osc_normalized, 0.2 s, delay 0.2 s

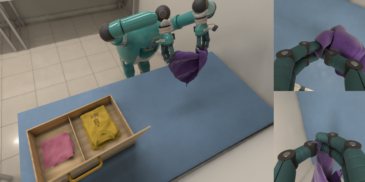R 542 -124 441, 53 6 -85, -85 7 -52, 0, tips 0 -1 142, 12 2 143, -12 6 146. L 545 102 448, 45 15 -88, 32 -95 1, 0, tips 0 5 143, 12 -5 145, -12 -7 145. Base. Camera 1003 -588 1030, -49 30 -82, 45 89 5

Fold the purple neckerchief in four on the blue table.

[0.000, 0.000, 0.000, 0.000, 0.000, 0.000, 1.00, 0.000, 0.000, 0.000, 0.000, 0.000, 0.000, 0.000, 0.000, 0.000, 0.000, 0.000, 0.000, 0.000, 0.000, 0.000, 1.00, 0.000, 0.000, 0.000, 0.000, 0.000, 0.000, 0.000, 0.000, 0.000, 0.000, 0.000, 0.000]
